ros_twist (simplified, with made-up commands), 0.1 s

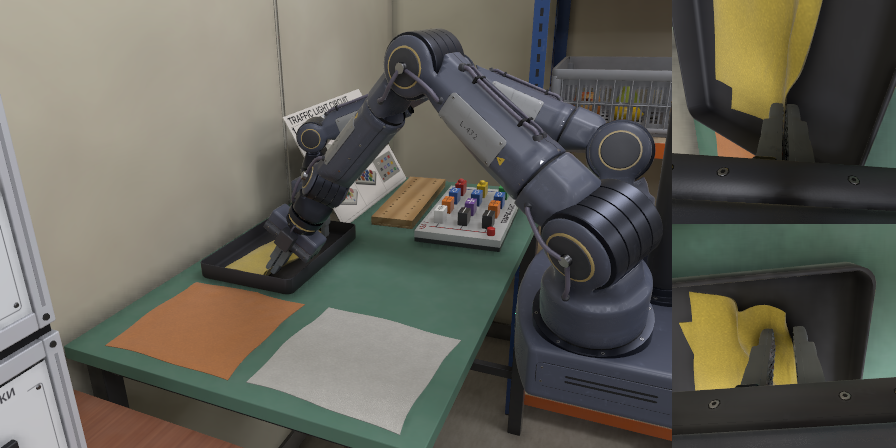R 660 -149 31, 0 0 -100, -100 0 0, 16. L 659 49 31, 57 0 -82, -82 0 -57, 2. Base. Camera 35 970 550, 43 -83 -37, -89 -45 -4

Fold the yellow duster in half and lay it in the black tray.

right_twist: {linear: {x: 0.035, y: 0.002, z: 0.005}, angular: {x: 0.00, y: 0.00, z: 0.00}}
right_gripper: {position: 0.016}
left_twist: {linear: {x: 0.000, y: 0.000, z: 0.000}, angular: {x: 0.00, y: 0.00, z: 0.00}}
left_gripper: {position: 0.001}
cmd_vel: {linear: {x: 0.000, y: 0.000}, angular: {z: 0.00}}
